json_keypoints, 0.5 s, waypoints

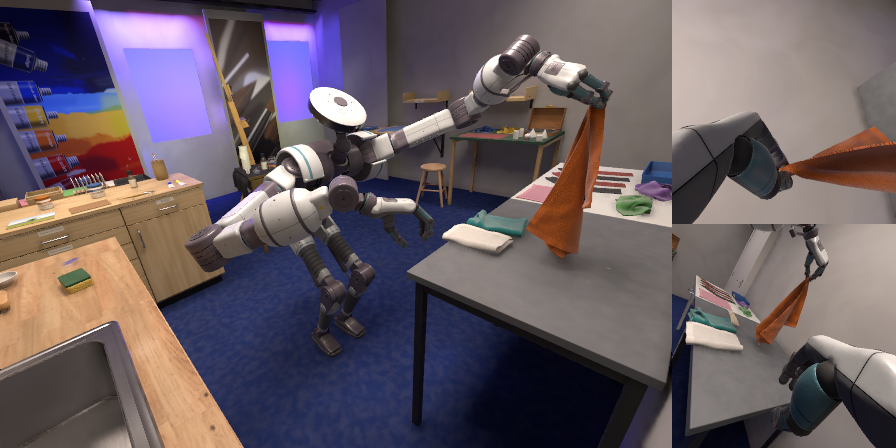R 688 -199 986, 26 29 -92, 59 71 39, 40, tips 21 28 153, 30 88 154, 6 88 154. L 953 242 1310, 64 49 -59, -66 74 -11, 0, tips 19 -45 154, 25 -64 155, 5 -61 155. Base. Camera 1176 -867 1407, -72 57 -41, 65 76 -8
{"right": {"points": [657.8, -233.8, 1096.2, 670.7, -219.7, 974.1, 706.1, -177.6, 997.2], "thumb": [21.3, 27.9, 153.3], "index": [30.1, 88.2, 154.3], "middle": [5.8, 87.8, 154.3]}, "left": {"points": [875.5, 183.4, 1380.7, 945.9, 249.4, 1308.7, 959.2, 234.6, 1310.9], "thumb": [19.2, -44.6, 153.6], "index": [25.3, -63.8, 154.7], "middle": [4.6, -60.5, 154.6]}, "base": [0.0, 0.0, 0.000]}

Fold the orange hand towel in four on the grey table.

{"right": {"points": [657.5, -233.8, 1096.9, 670.6, -219.6, 974.8, 705.8, -177.6, 997.9], "thumb": [21.6, 27.6, 153.1], "index": [30.1, 88.4, 154.4], "middle": [5.8, 88.1, 154.1]}, "left": {"points": [836.1, 111.6, 1376.8, 919.5, 172.3, 1314.6, 930.1, 155.4, 1315.5], "thumb": [25.1, -76.4, 141.0], "index": [29.1, -43.5, 146.1], "middle": [6.5, -50.7, 149.4]}, "base": [0.0, 0.1, 0.000]}
